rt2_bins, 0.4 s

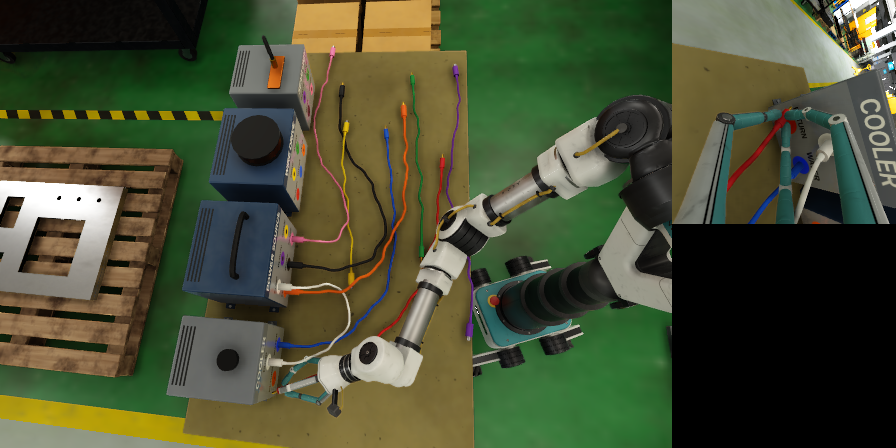R 801 30 76, 85 2 -53, 29 -86 42, 9, tips 0 -11 199, 7 4 197, -10 9 199. Base. Camera 541 16 1089, 2 -34 -94, -96 27 -12

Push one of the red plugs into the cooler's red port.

0 123 125 122 126 130 99 255 128 125 129 131 129 129 125 130 129 128 128 128
